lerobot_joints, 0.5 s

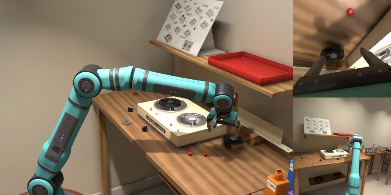R joints 54 21 77 23 77 -77, 613 -623 90, 36 15 -92, -32 95 3, 110. Base. Camera -628 -1350 826, 67 64 -38, 69 -72 -1
{"j1.pos": 54.2, "j2.pos": 21.1, "j3.pos": 77.5, "j4.pos": 22.8, "j5.pos": 76.7, "j6.pos": -77.2, "grip.pos": 100, "forward.pos": 0.0, "left.pos": 0.0, "turn_left.pos": 0.0}

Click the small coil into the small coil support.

{"j1.pos": 51.8, "j2.pos": 24.0, "j3.pos": 74.0, "j4.pos": 20.1, "j5.pos": 69.8, "j6.pos": -61.6, "grip.pos": 100, "forward.pos": 0.0, "left.pos": -0.1, "turn_left.pos": 0.0}
